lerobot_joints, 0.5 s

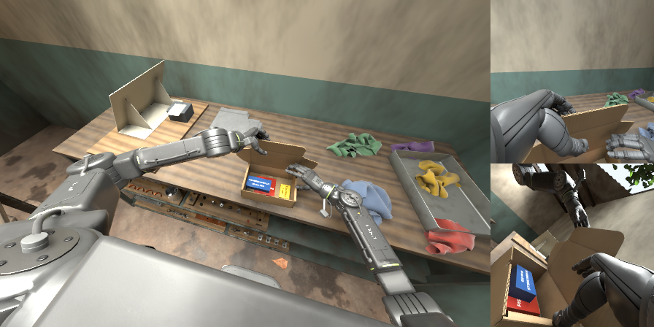R joints 13 28 -26 84 -65 42 90, 514 -83 915, 34 63 -70, 33 61 72, 76, tips 12 0 104, 18 88 105, 4 89 105, -10 90 103, -24 88 86. L joints 49 48 -64 120 27 -46 94, 523 49 1071, 16 -68 -71, -99 -7 -16, 44, tips 13 -11 104, 18 -68 105, 3 -68 105, -11 -68 102, -23 -70 92. Torso joints 825. Base. Head 15 53. Camera 122 19 1488, 59 15 -79, 25 -97 0
{"right_j1.pos": 12.7, "right_j2.pos": 27.6, "right_j3.pos": -25.6, "right_j4.pos": 83.8, "right_j5.pos": -64.6, "right_j6.pos": 41.9, "right_j7.pos": 89.9, "right_grip.pos": 94, "right_thumb_x.pos": 11.8, "right_thumb_y.pos": -0.2, "right_thumb_z.pos": 104.1, "right_index_x.pos": 17.9, "right_index_y.pos": 87.9, "right_index_z.pos": 104.7, "right_middle_x.pos": 3.6, "right_middle_y.pos": 89.1, "right_middle_z.pos": 104.8, "right_ring_x.pos": -10.5, "right_ring_y.pos": 90.3, "right_ring_z.pos": 102.6, "right_little_x.pos": -23.6, "right_little_y.pos": 87.9, "right_little_z.pos": 85.7, "left_j1.pos": 49.4, "left_j2.pos": 48.0, "left_j3.pos": -64.0, "left_j4.pos": 119.9, "left_j5.pos": 27.5, "left_j6.pos": -45.5, "left_j7.pos": 93.5, "left_grip.pos": 54, "left_thumb_x.pos": 13.0, "left_thumb_y.pos": -11.3, "left_thumb_z.pos": 104.3, "left_index_x.pos": 17.7, "left_index_y.pos": -67.6, "left_index_z.pos": 105.2, "left_middle_x.pos": 3.2, "left_middle_y.pos": -67.9, "left_middle_z.pos": 105.4, "left_ring_x.pos": -10.8, "left_ring_y.pos": -67.9, "left_ring_z.pos": 102.2, "left_little_x.pos": -23.0, "left_little_y.pos": -70.0, "left_little_z.pos": 92.0, "t1.pos": 825.1, "forward.pos": 0.0, "left.pos": 0.0, "turn_left.pos": 0.0, "pan.pos": 14.5, "tilt.pos": 52.6}

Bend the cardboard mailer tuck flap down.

{"right_j1.pos": 12.7, "right_j2.pos": 26.3, "right_j3.pos": -25.3, "right_j4.pos": 81.5, "right_j5.pos": -63.9, "right_j6.pos": 42.8, "right_j7.pos": 87.6, "right_grip.pos": 100, "right_thumb_x.pos": 13.2, "right_thumb_y.pos": -12.7, "right_thumb_z.pos": 100.7, "right_index_x.pos": 18.0, "right_index_y.pos": 89.3, "right_index_z.pos": 103.9, "right_middle_x.pos": 3.6, "right_middle_y.pos": 89.2, "right_middle_z.pos": 104.7, "right_ring_x.pos": -10.4, "right_ring_y.pos": 90.3, "right_ring_z.pos": 102.6, "right_little_x.pos": -23.4, "right_little_y.pos": 87.7, "right_little_z.pos": 86.4, "left_j1.pos": 49.7, "left_j2.pos": 47.8, "left_j3.pos": -64.1, "left_j4.pos": 119.3, "left_j5.pos": 27.9, "left_j6.pos": -45.3, "left_j7.pos": 93.2, "left_grip.pos": 55, "left_thumb_x.pos": 13.0, "left_thumb_y.pos": -11.3, "left_thumb_z.pos": 104.3, "left_index_x.pos": 17.6, "left_index_y.pos": -67.8, "left_index_z.pos": 105.3, "left_middle_x.pos": 3.3, "left_middle_y.pos": -68.1, "left_middle_z.pos": 105.3, "left_ring_x.pos": -10.8, "left_ring_y.pos": -68.1, "left_ring_z.pos": 102.3, "left_little_x.pos": -23.0, "left_little_y.pos": -69.3, "left_little_z.pos": 91.9, "t1.pos": 824.2, "forward.pos": 0.0, "left.pos": 0.0, "turn_left.pos": 0.0, "pan.pos": 14.5, "tilt.pos": 52.6}
